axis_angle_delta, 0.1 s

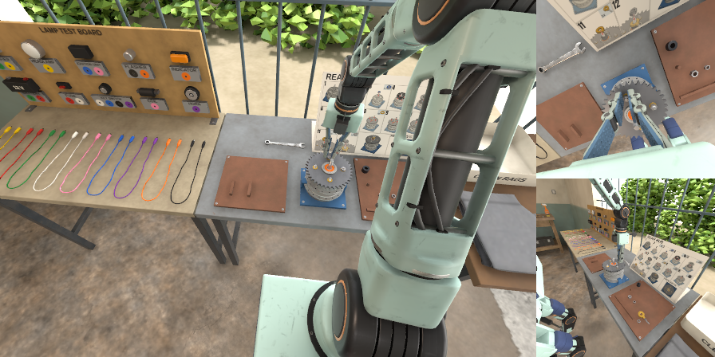R 519 -7 136, 0 1 -100, -18 -98 -1, 12. Base. Camera -9 143 711, 57 6 -82, 11 -99 0

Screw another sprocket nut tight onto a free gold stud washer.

position: -0.1 -0.2 -0.1; rotation: 0.00 0.00 -1.00 28.0; gripper: 0.9
base: 0.0 0.0 0.0
